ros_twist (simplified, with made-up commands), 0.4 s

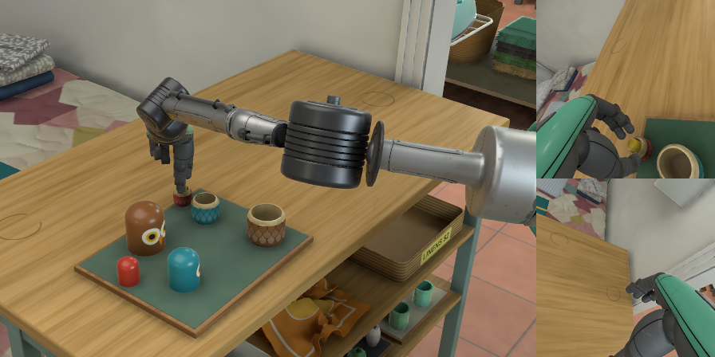R 594 15 355, 0 0 -100, 100 0 0, 96, tips 15 -12 123, 21 106 124, 4 106 125, -13 107 122, -28 104 102. L 615 498 63, 3 0 -100, -91 41 -3, 27, tips 15 -26 124, 24 -68 125, 6 -68 126, -10 -40 63, -21 -39 58. Camera -470 880 753, 77 -39 -52, -44 -90 3

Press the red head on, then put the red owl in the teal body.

right_twist: {linear: {x: 0.000, y: 0.000, z: 0.000}, angular: {x: 0.00, y: 0.00, z: 0.00}}
right_gripper: {position: 0.096}
right_thumb: {thumb_x: 0.000, thumb_y: 0.000, thumb_z: 0.000}
right_index: {index_x: 0.000, index_y: 0.000, index_z: 0.000}
right_middle: {middle_x: 0.000, middle_y: 0.000, middle_z: 0.000}
right_ring: {ring_x: 0.000, ring_y: 0.000, ring_z: 0.000}
right_little: {little_x: 0.000, little_y: 0.000, little_z: 0.000}
left_twist: {linear: {x: -0.100, y: 0.083, z: 0.118}, angular: {x: -0.01, y: 0.02, z: 0.16}}
left_gripper: {position: 0.046}
left_thumb: {thumb_x: 0.000, thumb_y: 0.013, thumb_z: 0.000}
left_index: {index_x: 0.002, index_y: -0.015, index_z: 0.000}
left_middle: {middle_x: 0.000, middle_y: -0.015, middle_z: 0.000}
left_ring: {ring_x: 0.000, ring_y: 0.000, ring_z: 0.004}
left_little: {little_x: -0.001, little_y: 0.000, little_z: 0.003}
